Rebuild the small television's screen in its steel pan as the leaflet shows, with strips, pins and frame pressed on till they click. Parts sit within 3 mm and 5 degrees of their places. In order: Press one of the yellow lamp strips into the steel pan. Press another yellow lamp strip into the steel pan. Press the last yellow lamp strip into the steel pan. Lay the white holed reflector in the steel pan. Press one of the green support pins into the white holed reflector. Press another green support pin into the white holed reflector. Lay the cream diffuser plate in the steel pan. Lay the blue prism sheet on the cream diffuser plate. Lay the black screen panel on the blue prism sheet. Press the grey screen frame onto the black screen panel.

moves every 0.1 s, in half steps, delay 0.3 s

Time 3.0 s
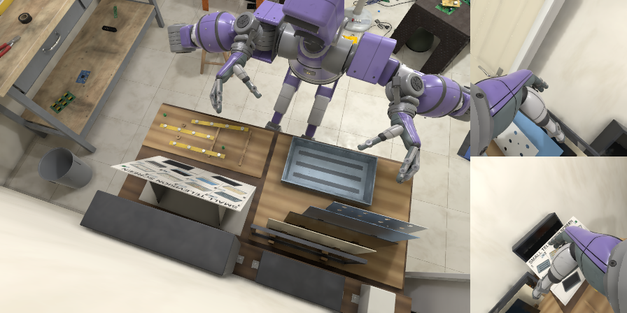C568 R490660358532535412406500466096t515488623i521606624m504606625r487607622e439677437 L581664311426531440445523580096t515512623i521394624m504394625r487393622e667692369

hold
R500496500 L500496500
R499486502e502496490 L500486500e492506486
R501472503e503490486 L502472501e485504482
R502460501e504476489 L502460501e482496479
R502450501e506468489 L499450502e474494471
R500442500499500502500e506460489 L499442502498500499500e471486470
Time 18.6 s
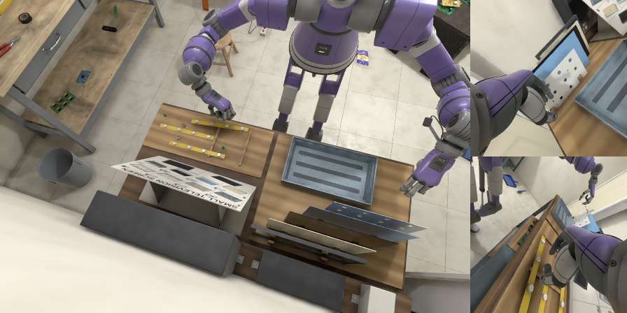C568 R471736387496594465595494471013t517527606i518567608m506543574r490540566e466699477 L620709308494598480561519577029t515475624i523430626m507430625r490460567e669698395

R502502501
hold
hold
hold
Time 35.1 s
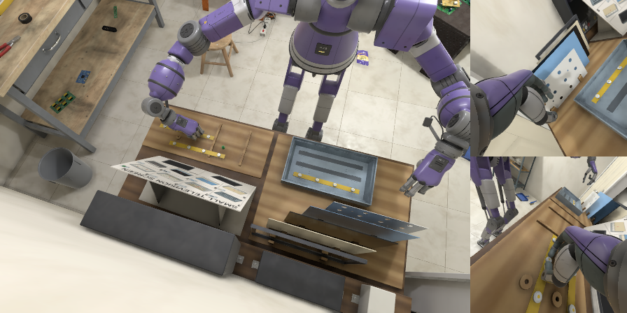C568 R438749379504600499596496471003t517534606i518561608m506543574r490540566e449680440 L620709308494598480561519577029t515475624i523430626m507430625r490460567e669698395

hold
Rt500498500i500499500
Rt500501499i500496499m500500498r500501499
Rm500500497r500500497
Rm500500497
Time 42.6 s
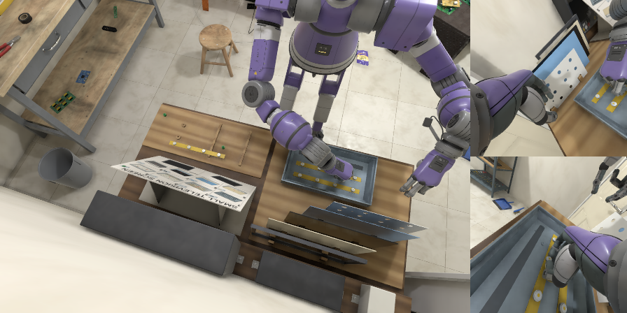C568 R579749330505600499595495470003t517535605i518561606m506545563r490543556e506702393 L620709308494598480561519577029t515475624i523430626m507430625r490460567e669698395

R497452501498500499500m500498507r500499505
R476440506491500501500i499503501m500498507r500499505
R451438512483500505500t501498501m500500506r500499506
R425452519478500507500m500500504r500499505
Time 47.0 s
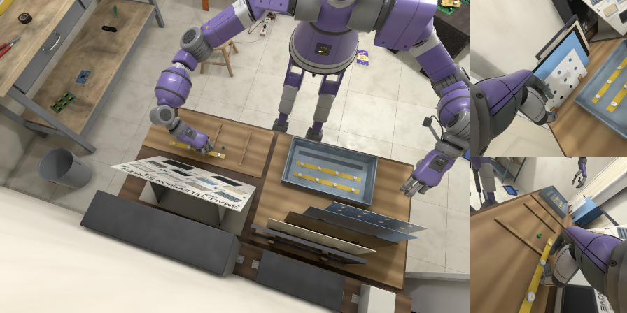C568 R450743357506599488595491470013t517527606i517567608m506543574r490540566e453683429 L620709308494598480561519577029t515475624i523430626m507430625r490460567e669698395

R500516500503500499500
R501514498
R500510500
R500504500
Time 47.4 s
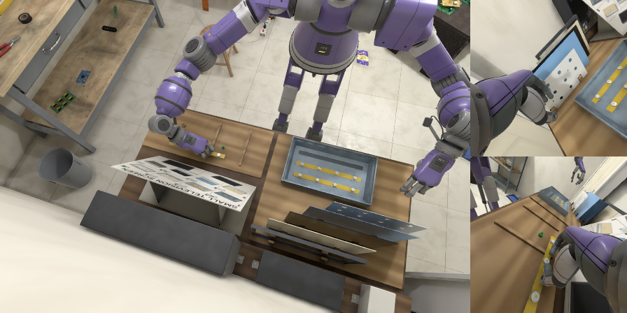C568 R450746357509600497595491469013t517527606i517567608m506543574r490540566e456684423 L620709308494598480561519577029t515475624i523430626m507430625r490460567e669698395

hold
hold
hold
R500502500
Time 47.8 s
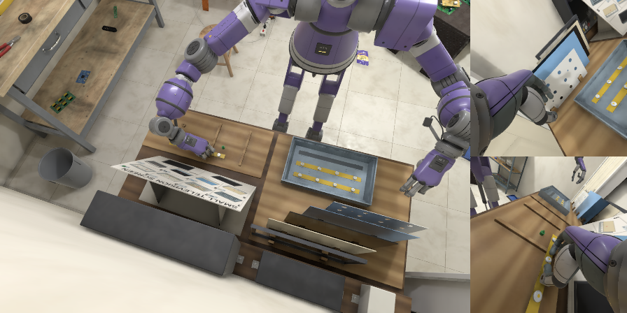C568 R450747357509600497595491469012t517527606i517567608m506543574r490540566e456684423 L620709308494598480561519577029t515475624i523430626m507430625r490460567e669698395

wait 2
Rt500505500i500495500
hold
Ri500495500
Ri500498500
Ri500501500
Rt500502500i500501500
Rt500503500
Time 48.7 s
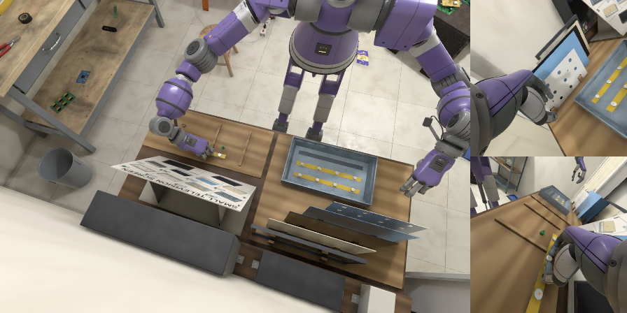C568 R450747357509600497595491469006t517532606i518562608m506543574r490540566e456684423 L620709308494598480561519577029t515475624i523430626m507430625r490460567e669698395

R500502500
Rt500503500
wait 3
Rt500501500
Rt500499501
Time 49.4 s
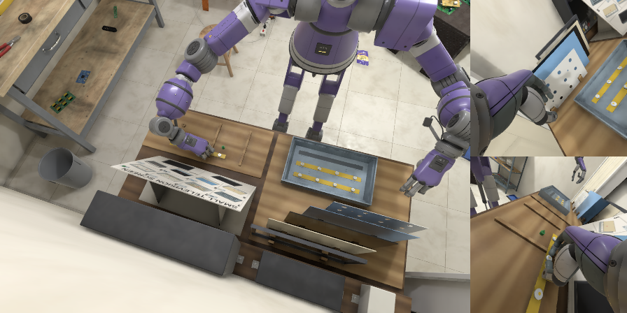C568 R450748357509600497595491469002t517536606i518563608m506543574r490540566e456684423 L620709308494598480561519577029t515475624i523430626m507430625r490460567e669698395

Rt500499499i500497499
Rt501500499i501496499m500500498r500500498
Rt501501499m500500497r500500497
Rm500500497
Rt500502499i500497499m500500497r500500497
Rr500501498
Rm500501498
R500496500
R500492500t500503499
R500486500
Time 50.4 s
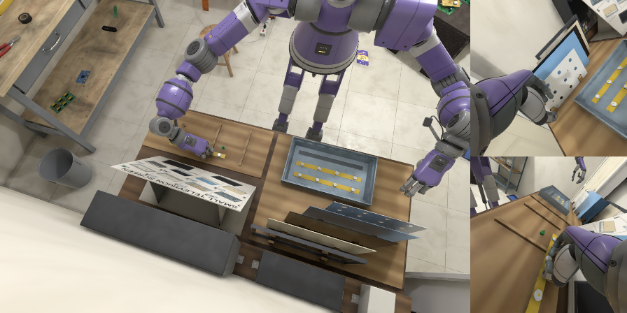C568 R450748357509600497595491469001t518536605i518561607m507543569r490541561e456684423 L620709308494598480561519577029t515475624i523430626m507430625r490460567e669698395

R500482500t500504499i500497499m500500499r500500499
R503478499t500502499i500498499m500500498r500501498
R509480499497500501500m500500497
R524476498492500504500t500503499r500501498
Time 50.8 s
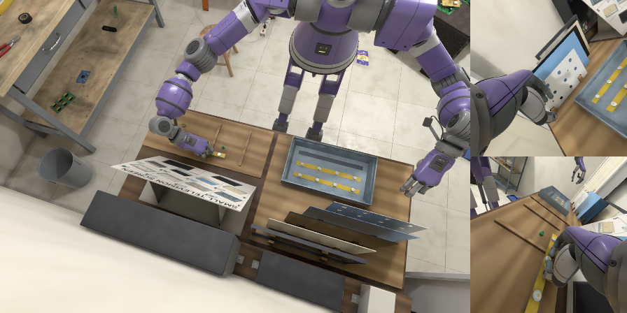C568 R450746357509600497595491469001t518536605i518560607m507544568r490541561e455684424 L620709308494598480561519577029t515475624i523430626m507430625r490460567e669698395

R546470498485500505500
R570464496481500506500
R589466495478500507500
R603470493478500507500t501504498i501497499m500501499r500500499
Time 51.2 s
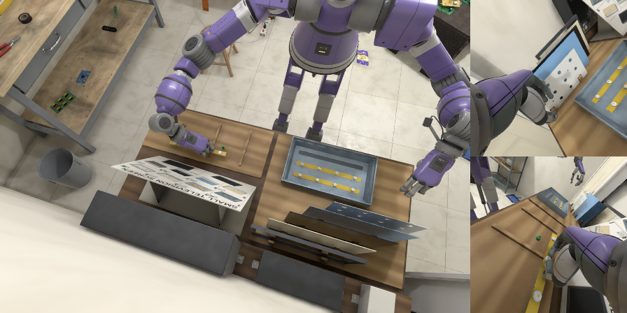C568 R454741356507600494595492469001t517536606i518560607m507544565r490542559e453683431 L620709308494598480561519577029t515475624i523430626m507430625r490460567e669698395

R611478494479500505500t501505497i501496498e493496536
R610488491482500504500i501495498m500501498r500500498e498500518
R610496491483500505500t501506497i501494498
R612500490486500503500t501505497i501495498r500501499
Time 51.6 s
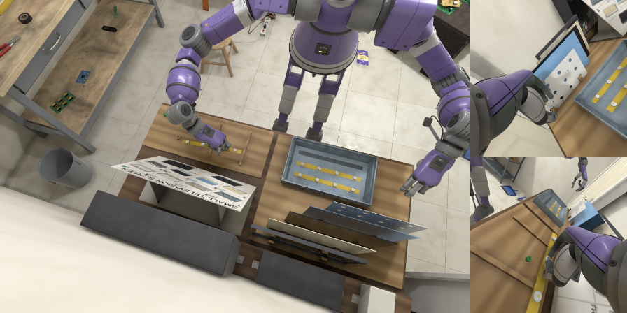C568 R472734354501598479595493470001t517536606i518560607m507545565r490543558e450682441 L620709308494598480561519577029t515475624i523430626m507430625r490460567e669698395

R608500491486500503500
R610502491488500504500t500503499i500498499
R610500491490500503500m500499501r500499501
R607500488495500502500
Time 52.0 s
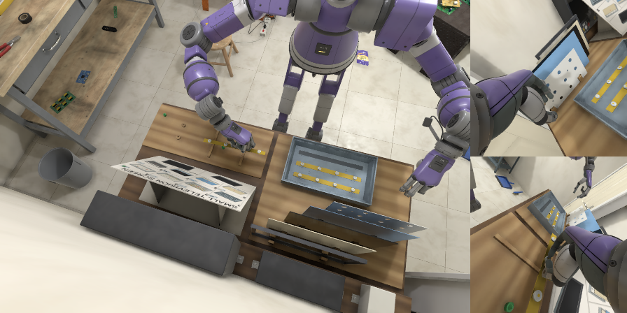C568 R492733352498595470595493471001t518536606i519560608m507545563r490543556e451684442 L620709308494598480561519577029t515475624i523430626m507430625r490460567e669698395

R609500487r500499501
R609500487504500500500
R609498487510500497500
R605498487512500496500
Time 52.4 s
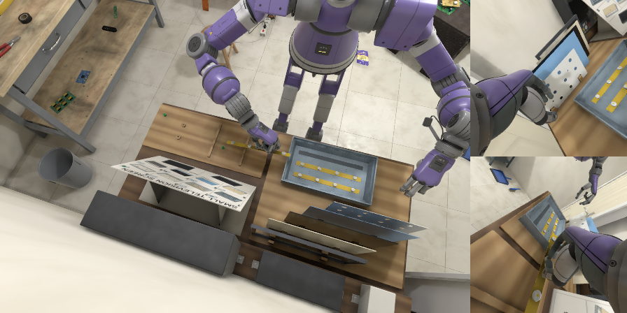C568 R518733349495593463596494471001t518536606i518560608m507544564r490542557e459694432 L620709308494598480561519577029t515475624i523430626m507430625r490460567e669698395

R605500487514500497500
R607500486514500497500
R607500486514500497500
R607504486517500495500
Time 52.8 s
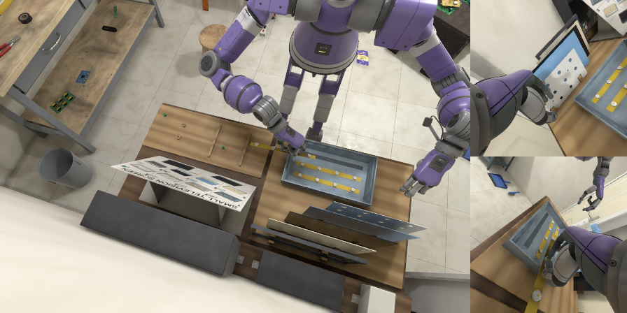C568 R540733347497595470595494470001t517536606i518560608m507544564r490542557e471701418 L620709308494598480561519577029t515475624i523430626m507430625r490460567e669698395

R607508486521500495500m500500501r500500501
R602512484522500493500
R590516486522500493500t501504498i501497499
R572516490520500492500t501505497i501496498m500500499r500500499
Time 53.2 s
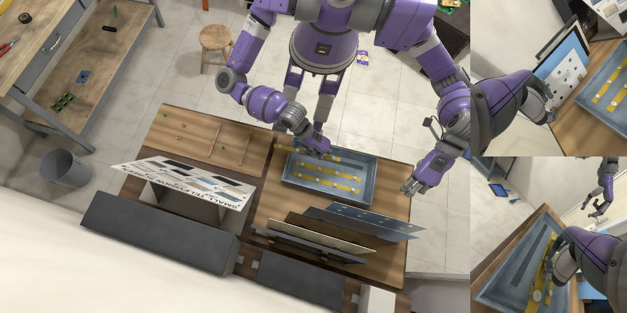C568 R563734344499598481595495470001t517536606i518560608m507544564r490542557e488704404 L620709308494598480561519577029t515475624i523430626m507430625r490460567e669698395

R545510493515500495500i501495498r500501498
R525506496i500496498m500501498
R509502499t500503498i500497499m500501499
Rm500500501r500500501
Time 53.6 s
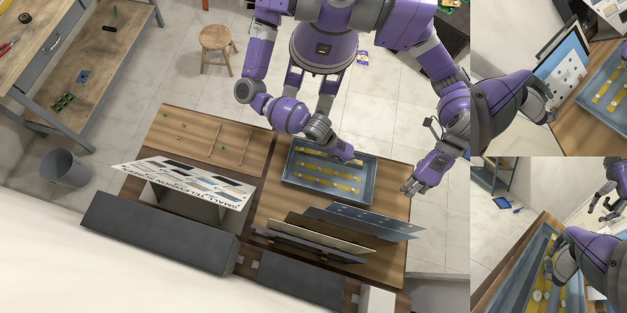C568 R579737342503600495595496469001t518537606i519560608m507544565r490542558e500704398 L620709308494598480561519577029t515475624i523430626m507430625r490460567e669698395

Rr500499501
hold
hold
hold
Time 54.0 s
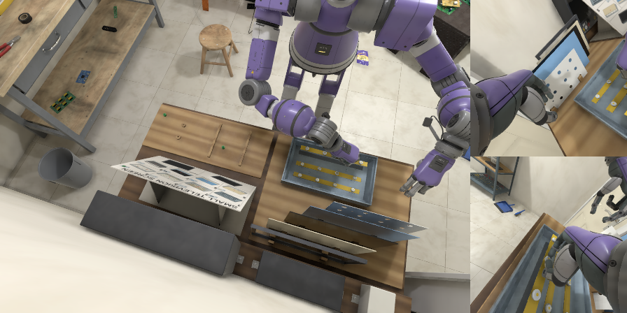C568 R582737342504600498595496469001t518537606i518560608m507545563r490543556e503704396 L620709308494598480561519577029t515475624i523430626m507430625r490460567e669698395

hold
R500510500
R500520500
R499532497
R499536497502498501500
R500532500
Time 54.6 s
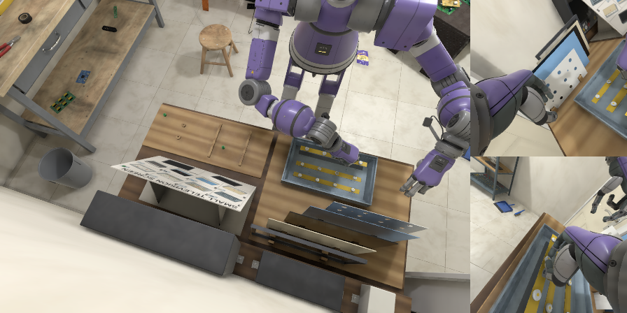C568 R582739342504600498595495469001t518537606i518560608m507545564r490542557e503705397 L620709308494598480561519577029t515475624i523430626m507430625r490460567e669698395

R500524500
R500518500
R500514500
R500514500
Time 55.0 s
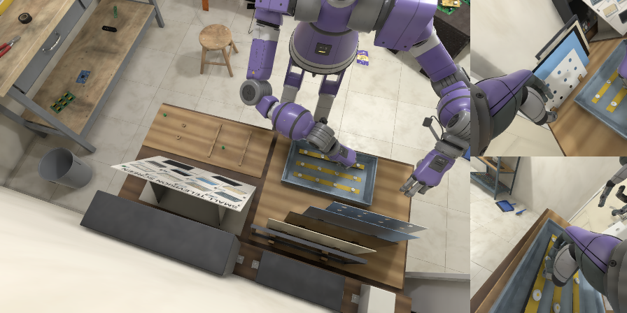C568 R582746342504600499595496470001t518537606i518560608m507545564r490542557e504707398 L620709308494598480561519577029t515475624i523430626m507430625r490460567e669698395

R498518499
R497522501r500500501
R497526501t501505498r500501500
Ri501496499m500500499
